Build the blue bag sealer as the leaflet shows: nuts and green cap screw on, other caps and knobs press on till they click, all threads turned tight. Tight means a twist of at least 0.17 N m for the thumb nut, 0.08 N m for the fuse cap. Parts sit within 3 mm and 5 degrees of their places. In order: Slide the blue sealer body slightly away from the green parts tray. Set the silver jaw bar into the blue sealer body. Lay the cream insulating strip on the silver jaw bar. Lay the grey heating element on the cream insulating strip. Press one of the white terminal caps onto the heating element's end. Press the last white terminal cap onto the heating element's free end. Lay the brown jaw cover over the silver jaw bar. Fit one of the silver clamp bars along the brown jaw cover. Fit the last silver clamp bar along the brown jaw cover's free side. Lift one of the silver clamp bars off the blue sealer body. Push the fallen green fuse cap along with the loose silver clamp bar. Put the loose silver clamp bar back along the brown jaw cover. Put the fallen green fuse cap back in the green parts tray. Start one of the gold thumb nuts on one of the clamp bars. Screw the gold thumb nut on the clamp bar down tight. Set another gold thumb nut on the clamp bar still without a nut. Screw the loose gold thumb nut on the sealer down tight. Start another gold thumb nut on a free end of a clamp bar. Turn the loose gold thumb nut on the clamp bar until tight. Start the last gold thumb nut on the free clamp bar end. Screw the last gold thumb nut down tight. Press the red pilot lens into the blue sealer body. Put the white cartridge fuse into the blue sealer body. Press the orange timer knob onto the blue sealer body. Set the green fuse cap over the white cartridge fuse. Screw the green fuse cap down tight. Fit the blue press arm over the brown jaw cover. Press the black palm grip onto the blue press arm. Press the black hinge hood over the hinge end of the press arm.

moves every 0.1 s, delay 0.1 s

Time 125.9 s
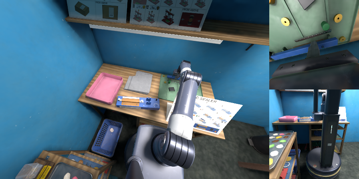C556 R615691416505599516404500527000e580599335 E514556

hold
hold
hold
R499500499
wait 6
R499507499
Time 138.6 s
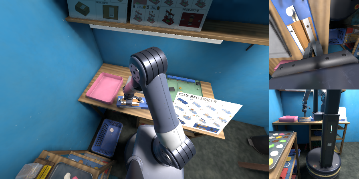C556 R491683337500600505491505401015e510547305 E514556

hold
hold
hold
hold
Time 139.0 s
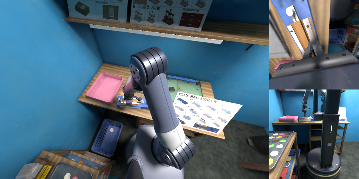C556 R491683337500600505491505401015e510547305 E514556

hold
hold
hold
hold
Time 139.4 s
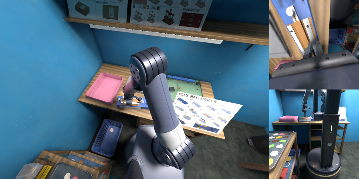C556 R491683337500600505491505401015e510547305 E514556

hold
hold
hold
hold
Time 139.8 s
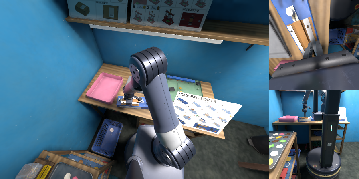C556 R491683337500600505491505401015e510547305 E514556

hold
hold
R501503499500500499500
R501506498500499498500
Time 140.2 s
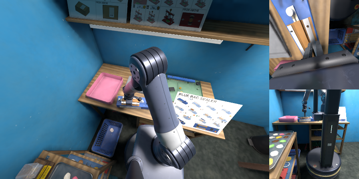C556 R491683337501600505491505401015e510547306 E514556

R500506498
R500504498
R501504499
R501504499
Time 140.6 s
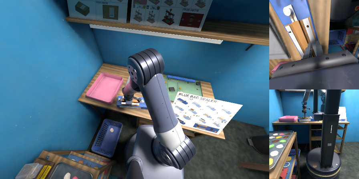C556 R491686337502600505492505400015e508549307 E514556

hold
R501501499
hold
hold
R501504499
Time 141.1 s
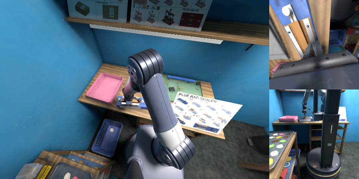C556 R491686337502600505492505400015e508550307 E514556

R501507499
R501507499
R501506499
hold
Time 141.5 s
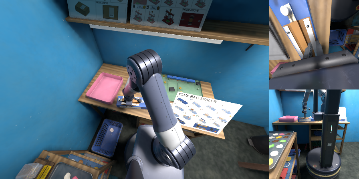C556 R491688337502600505492506400015e507551308 E514556

hold
R501505499500501499500
R502504500500502499500
R502503500
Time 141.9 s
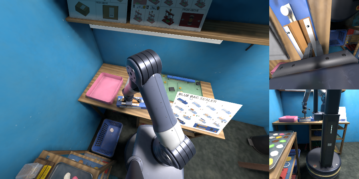C556 R491688337503600506491506401015e507551308 E514556

R501501500500502501500
hold
R501500499
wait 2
R501502499
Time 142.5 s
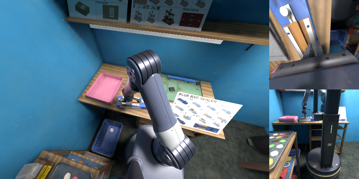C556 R492688337503600505490506401015e507551308 E514556

R501503499500500501500
R501503499
hold
hold
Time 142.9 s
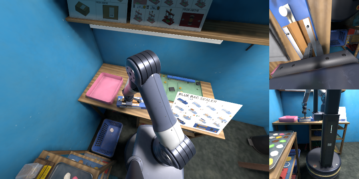C556 R492689337503600505490506401015e507552309 E514556

hold
R501501499500500501510
R501501499500500501507
hold
hold
